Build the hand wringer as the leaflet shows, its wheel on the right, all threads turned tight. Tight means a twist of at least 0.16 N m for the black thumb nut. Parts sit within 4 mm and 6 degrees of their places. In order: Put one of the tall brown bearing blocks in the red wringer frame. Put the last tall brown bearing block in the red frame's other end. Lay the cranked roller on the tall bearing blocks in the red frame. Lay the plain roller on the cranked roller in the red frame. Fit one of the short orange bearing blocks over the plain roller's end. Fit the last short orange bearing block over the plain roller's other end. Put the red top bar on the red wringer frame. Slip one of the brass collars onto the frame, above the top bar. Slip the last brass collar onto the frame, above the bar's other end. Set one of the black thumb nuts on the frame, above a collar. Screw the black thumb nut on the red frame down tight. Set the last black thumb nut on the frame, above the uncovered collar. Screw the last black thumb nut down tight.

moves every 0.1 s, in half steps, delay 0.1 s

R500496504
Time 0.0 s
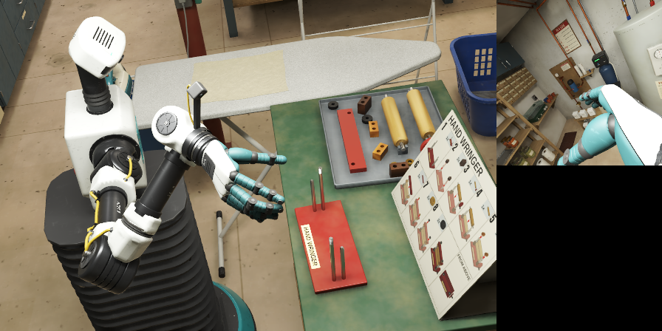C541 R482686449594533489492490401096t515488623i521606624m504606625r487607622l472604602e392735454

R498492504
R498480502e502492500
R496466502e498476498
R496450502e494458498
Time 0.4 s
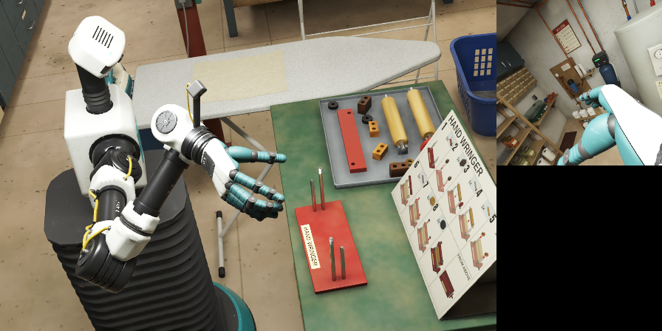C541 R482684448594533490492490401096t515488623i521606624m504606625r487607622l472604602e391732454

R496442504e484440499
R498432504e474422502
R500436504500500500500e480428501
R502442504e488440501
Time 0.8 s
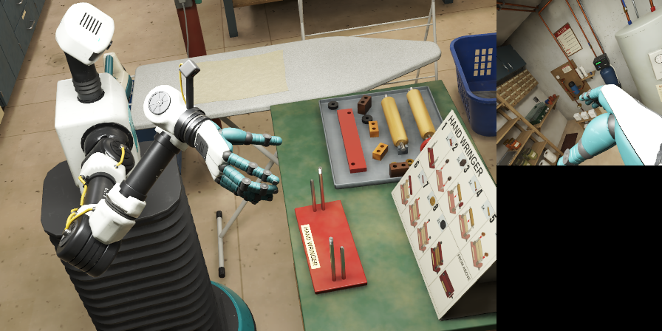C541 R481672448594532489492490401096t515488623i521606624m504606625r487607622l472604602e385716454

R504450504e496452498
R504452504e498454498
R502452504e500456498
R502452504e500458498
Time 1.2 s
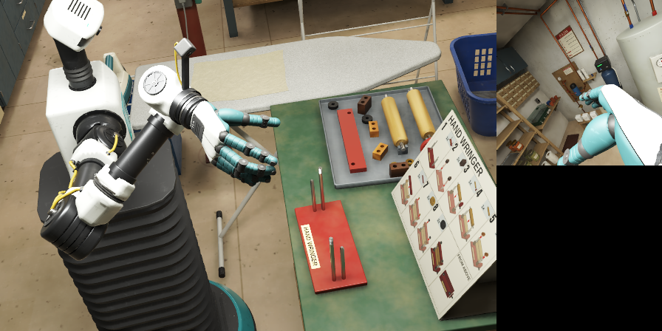C541 R481663448594532490492490401096t515488623i521606624m504606625r487607622l472604602e383705455

R502452504e502460498
R502452506e502460498
R502450506e502458498
R502450506e502458498
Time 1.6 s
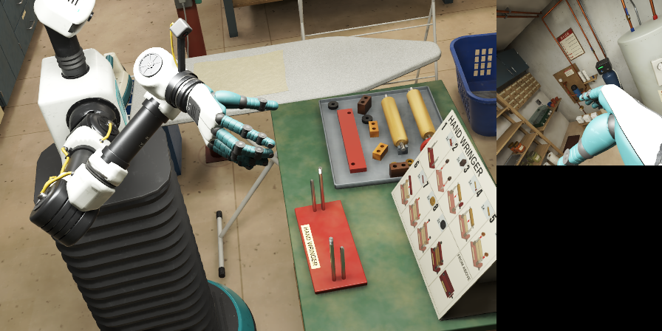C541 R481654449594532489492490401096t515488623i521606624m504606625r487607622l472604602e382694455

R504454504e506464498
R504462504e516480495
R504474504e522496492
hold
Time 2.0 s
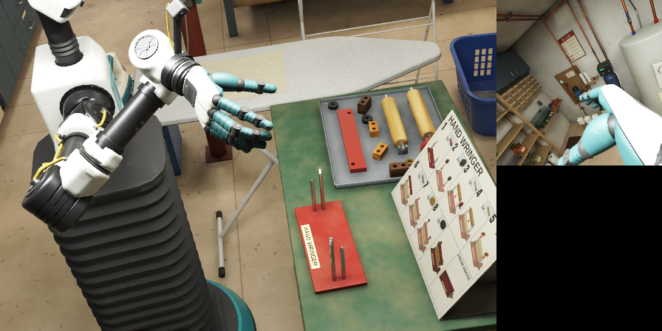C541 R482647449594532489492490401096t515488623i521606624m504606625r487607622l472604602e383688454

hold
hold
hold
hold
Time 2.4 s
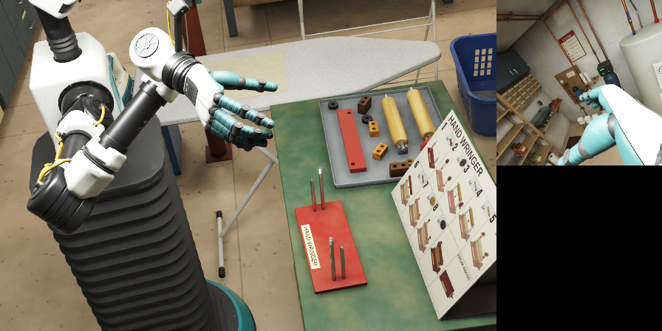C541 R482647449594532490492490401096t515488623i521606624m504606625r487607622l472604602e384688454

hold
R502496506498498502500
R513502515494494504500
R531514534485486511500
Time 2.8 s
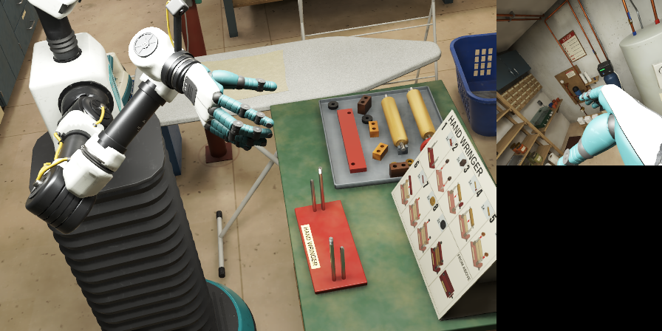C541 R482647449594533491494489401096t515488623i521606624m504606625r487607622l472604602e384688454

R548532559475476520500
R564550582466464529500
R573568601456454533500
R575590617451446538500
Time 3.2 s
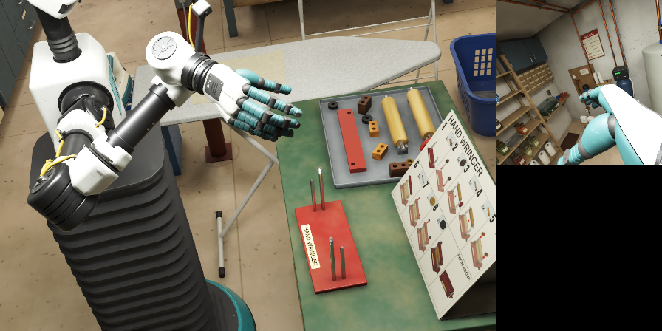C541 R492655461589546500515472405096t515488623i521606624m504606625r487607622l472604602e386687454

R570612633447438540500
R561630644443432540500
R543642649445426538500
R523650649446422536500
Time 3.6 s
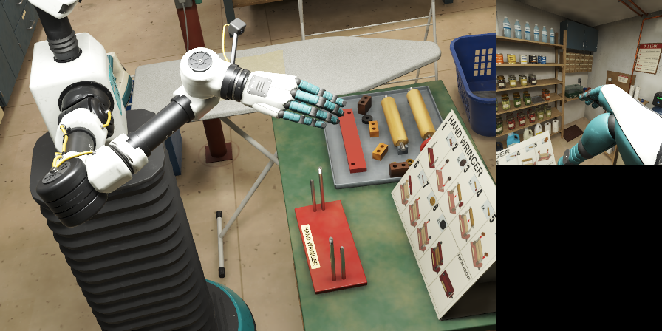C541 R504684491567573514565451442096t515488623i521606624m504606625r487607622l472604602e391685456

R500652644452422532500
R482646634458424527500
R469632621468430522500
R461612603475436518500
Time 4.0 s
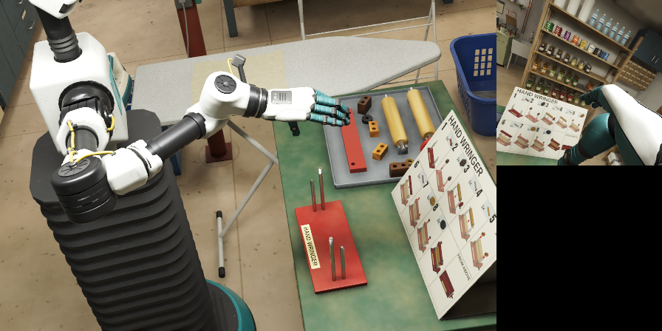C541 R501713516543589517590457497096t515488623i521606624m504606625r487607622l472604602e396686457

R458594587481446513500
R463568567487458509500
R471544546492470507500
R484522525
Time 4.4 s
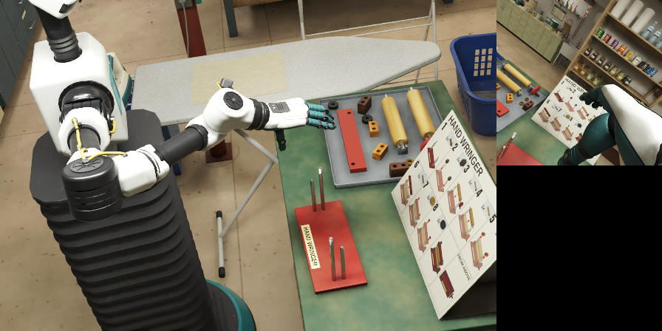C541 R493729530531593519589465529096t515488623i521606624m504606625r487607622l472604602e399686458

R495506512500494502500
hold
hold
R500498504
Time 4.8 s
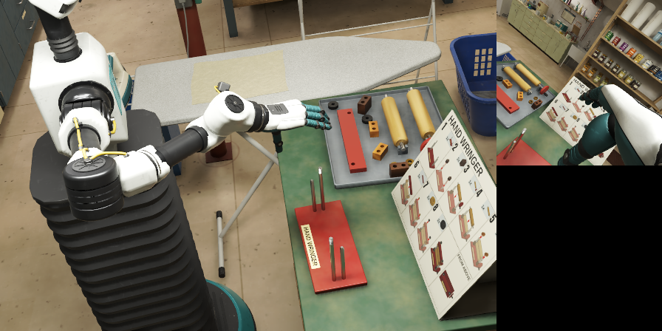C541 R493730531529593520589466531096t515488623i521606624m504606625r487607622l472604602e399686458

hold
hold
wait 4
R500496506
R503494508
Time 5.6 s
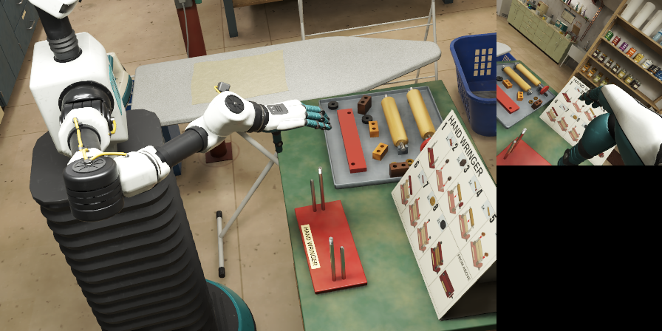C541 R493730531529593520589466531096t515488623i521606624m504606625r487607622l472604602e399687457

hold
hold
hold
hold
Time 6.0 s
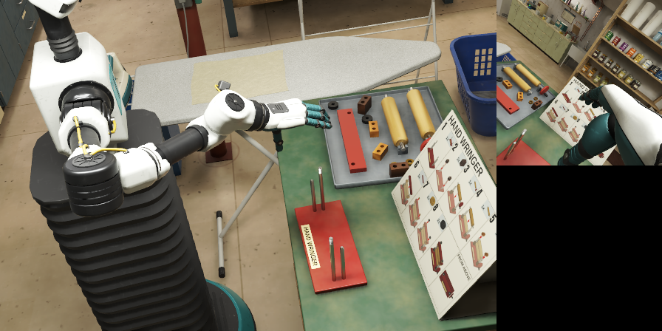C541 R493730532529593520589466531096t515488623i521606624m504606625r487607622l472604602e399685458

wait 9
R500498502498500498500
R500500500494498498500
R502502498490496497500
R504506496486494497500
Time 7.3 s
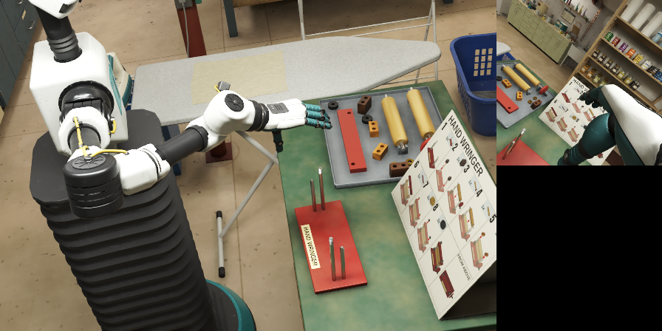C541 R493730531530594519588465532096t515488623i521606624m504606625r487607622l472604602e399685458

R506508494482492495500
R507510491479490493500
R507510487475490494500
R507512485471488494500
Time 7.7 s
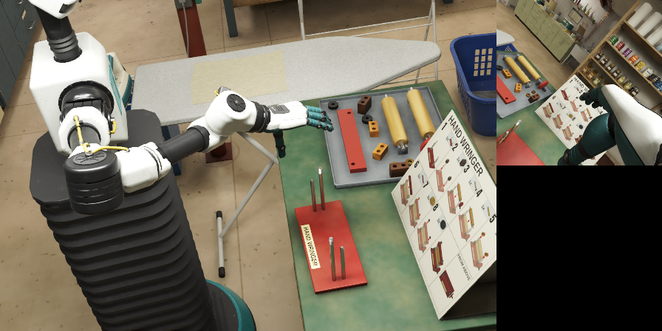C541 R494732528533594508585467542096t515488623i521606624m504606625r487607622l472604602e400684459

R509514483465484492500
R511516481461482491500
R512516477459480491500
R512514475457478491500
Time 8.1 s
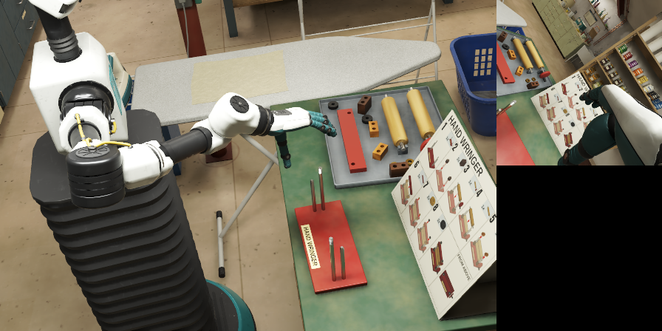C541 R496735523538592490578475558096t515488623i521606624m504606625r487607622l472604602e401681460

R512514473453476491500
R514514471449474492500
R514514471445472492500
R516512471443470494500
